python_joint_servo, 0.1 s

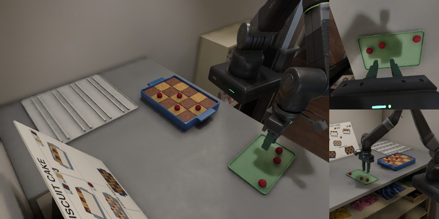R joints -61 43 89 0 48 -41, 352 399 913, 0 -1 -100, 98 21 0, 34. Torso joints 487. Base. Camera 885 628 1419, -40 -66 -64, -87 49 4
arm.servo_j([-1.071, 0.751, 1.558, -0.003, 0.835, -0.713])
arm.gripper.move(0.034)
torso.move(0.487)
base.move(0.000, 0.000, 0.000)

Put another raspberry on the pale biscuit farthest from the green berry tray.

arm.servo_j([-1.117, 0.801, 1.489, 0.005, 0.850, -0.672])
